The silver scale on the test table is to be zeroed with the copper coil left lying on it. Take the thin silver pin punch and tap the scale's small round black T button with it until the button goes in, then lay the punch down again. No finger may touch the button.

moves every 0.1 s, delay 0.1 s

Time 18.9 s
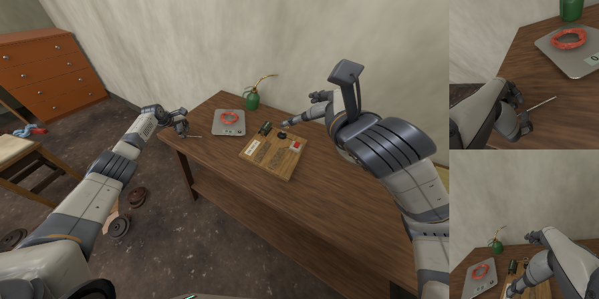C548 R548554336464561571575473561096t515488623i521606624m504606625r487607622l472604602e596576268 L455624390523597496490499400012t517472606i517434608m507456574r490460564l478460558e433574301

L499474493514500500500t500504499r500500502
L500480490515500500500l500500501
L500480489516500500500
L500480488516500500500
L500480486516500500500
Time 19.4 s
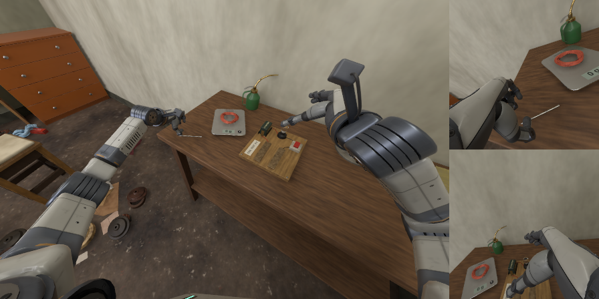C548 R548554336464561571574473561096t515488623i521606624m504606625r487607622l472604602e596576268 L454611386523595521491524403024t517480606i516426608m507456574r490460566l479461559e417580289

L501482485514501500500
L501484485510501500500
L500490490506500500500
L500496496
hold
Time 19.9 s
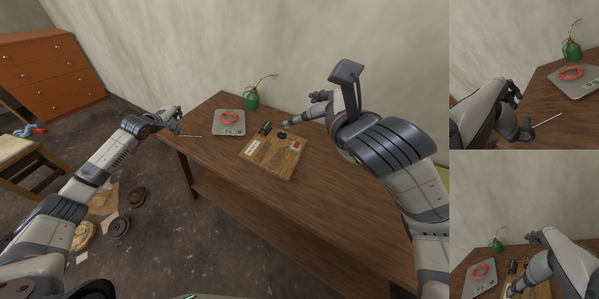C548 R548554336464561571575473561096t515488623i521606624m504606625r487607622l472604602e596576268 L454601379524588542491545411024t517480606i516426608m507456574r490460566l478460560e409584279

hold
hold
L500500500
hold
hold
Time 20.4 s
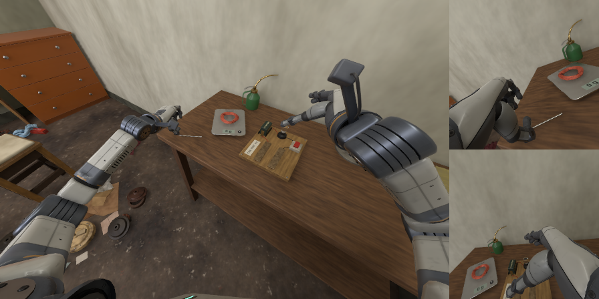C548 R548554336464561571575473561096t515488623i521606624m504606625r487607622l472604602e596576268 L454601379524588542491545411024t517480606i516426608m507456574r490460566l478460560e409584279

hold
hold
hold
hold
hold
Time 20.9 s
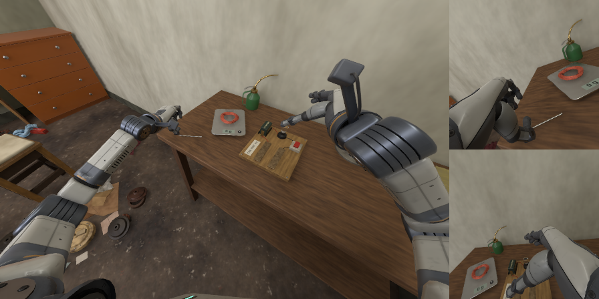C548 R548554336464561571575473561096t515488623i521606624m504606625r487607622l472604602e596576268 L454601379524588542491545411024t517480606i516426608m507456574r490460566l478460560e409584279

done
